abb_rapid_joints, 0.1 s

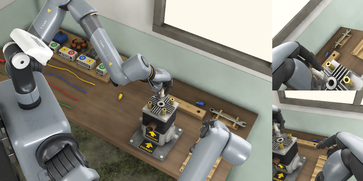R joints 22 72 6 108 112 -81 15, 514 -277 280, -27 49 -83, 88 48 0, 71, tips 16 -13 122, 29 105 124, 6 44 75, -13 40 66. L joints 132 47 -110 123 81 -66 115, 518 -26 252, 5 0 -100, -98 -19 -4, 6, tips 16 -31 123, 25 -61 125, 6 -45 63, -14 -43 56. Torso joints 603. Base. Camera -32 -780 1219, 35 60 -72, 87 -48 2
T_ROB_R: MoveAbsJ [22.1,71.9,6.4,108.5,111.8,-81.5,14.8], vmax, fine, tool0;
T_ROB_R: g_MoveTo 71.1;
T_ROB_R: Set_thumb [16.4,-13.2,121.7];
T_ROB_R: Set_index [29.0,105.1,123.8];
T_ROB_R: Set_middle [5.6,43.7,74.9];
T_ROB_R: Set_ring [-13.1,40.2,66.3];
T_ROB_L: MoveAbsJ [131.9,46.8,-110.0,123.4,81.0,-66.3,114.5], vmax, fine, tool0;
T_ROB_L: g_MoveTo 5.7;
T_ROB_L: Set_thumb [16.3,-31.0,123.4];
T_ROB_L: Set_index [24.8,-61.0,124.7];
T_ROB_L: Set_middle [5.6,-45.4,63.2];
T_ROB_L: Set_ring [-13.6,-43.1,56.1];
Set_torso [603.4];
Set_base [0.0,0.0,0.0];

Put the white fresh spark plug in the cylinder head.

T_ROB_R: MoveAbsJ [21.9,71.9,6.5,108.6,111.8,-81.4,14.8], vmax, fine, tool0;
T_ROB_R: g_MoveTo 70.7;
T_ROB_R: Set_thumb [16.5,-13.3,122.1];
T_ROB_R: Set_index [28.6,105.3,123.9];
T_ROB_R: Set_middle [5.6,43.7,75.0];
T_ROB_R: Set_ring [-13.3,40.2,66.4];
T_ROB_L: MoveAbsJ [131.5,46.3,-110.3,123.8,80.4,-66.4,115.8], vmax, fine, tool0;
T_ROB_L: g_MoveTo 0.0;
T_ROB_L: Set_thumb [19.7,-46.0,119.1];
T_ROB_L: Set_index [23.7,-46.4,119.4];
T_ROB_L: Set_middle [5.6,-45.0,63.6];
T_ROB_L: Set_ring [-13.4,-42.7,56.4];
